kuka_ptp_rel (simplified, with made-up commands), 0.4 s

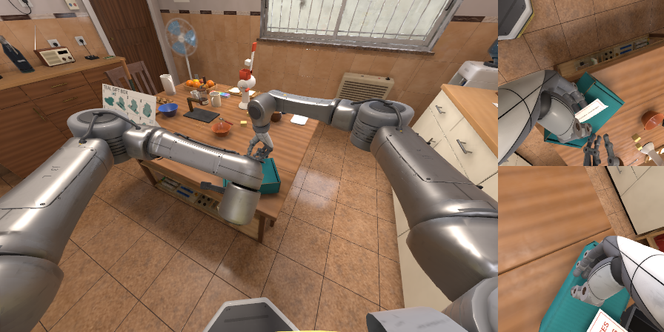R joints 81 38 -77 67 -94 84 -44, 699 -72 107, 4 55 -83, 1 -83 -55, 21, tips 16 34 134, 26 67 135, 7 75 137, -11 43 71. L joints 84 28 -83 124 -140 98 99, 524 -2 147, 98 -15 -16, 13 -16 98, 27, tips 15 -29 134, 25 -72 135, 7 -73 135, -11 -43 71. Torso joints 651. Base. Head -5 44. Camera 138 -8 593, 71 -6 -70, -8 -100 0

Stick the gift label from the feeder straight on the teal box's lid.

R: PTP_REL {A1 5.79, A2 -6.97, A3 -6.43, A4 -5.16, A5 -4.13, A6 9.67, A7 1.73}
R: GRIP(34.3)
R: SET_thumb({thumb_x -0.8, thumb_y -5.1, thumb_z 0.0})
R: SET_index({index_x 0.0, index_y 5.3, index_z 0.0})
R: SET_middle({middle_x 0.0, middle_y -4.1, middle_z -1.2})
L: PTP_REL {A1 5.15, A2 14.14, A3 -9.82, A4 11.52, A5 -4.09, A6 -9.89, A7 -15.77}
L: GRIP(27.6)
L: SET_index({index_x 0.0, index_y 0.1, index_z 1.0})
SET_torso({t1 2.9})
